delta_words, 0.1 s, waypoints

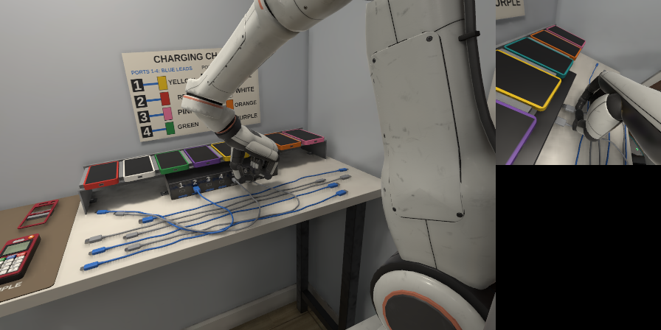R -9 323 713, -11 98 19, 93 4 36, 0, tips 22 58 155, 27 75 158, 9 64 88, -15 61 79, -32 59 72. Base. Camera 343, -2 36 93, 100 7 0

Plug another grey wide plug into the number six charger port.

R right 2 near 2 tipaway 0t505517490i503482488m500500500r500500500l500501499 B499500500
